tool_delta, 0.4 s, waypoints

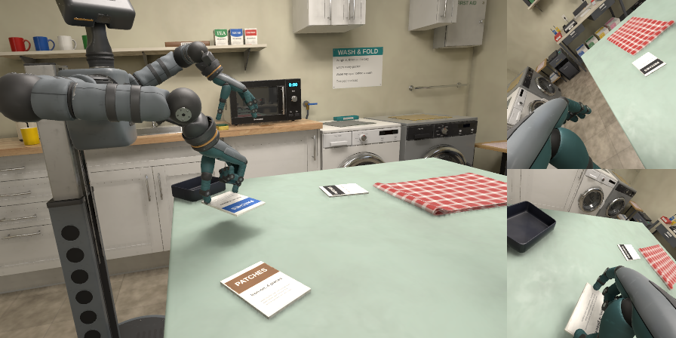R -83 220 660, -8 100 2, 65 4 76, 43, tips 16 9 121, 15 90 119, 6 44 65, -9 41 57, -21 41 52. L -58 79 1028, 0 100 0, -98 0 -22, 96, tips 15 12 123, 21 -106 124, 4 -106 125, -13 -107 122, -28 -104 102. Camera 1149, -1 24 97, 100 6 0

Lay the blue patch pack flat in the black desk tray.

R573526485511507442485t499514497i502480498m500501498r499502499l500500500 L500499500500500500500
